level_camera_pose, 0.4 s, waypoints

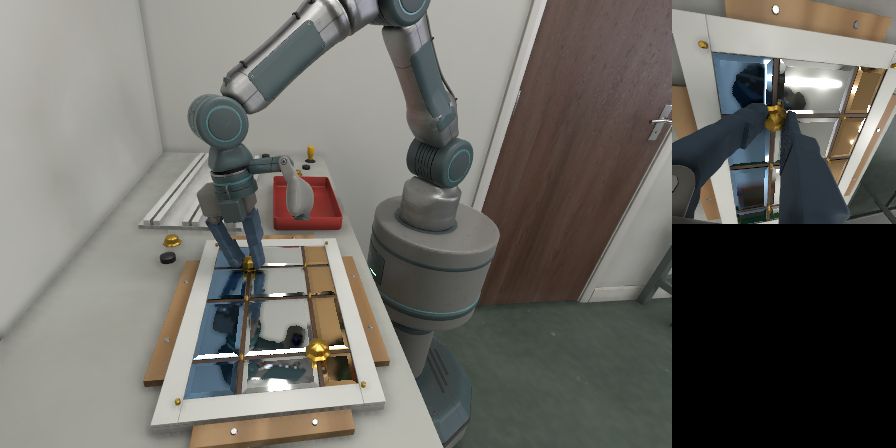R -118 370 526, 20 98 -1, 98 -20 -5, 22. Base. Camera 405, 4 48 88, 100 -8 0
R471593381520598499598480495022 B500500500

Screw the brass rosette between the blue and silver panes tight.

R469593379511598483553480418000
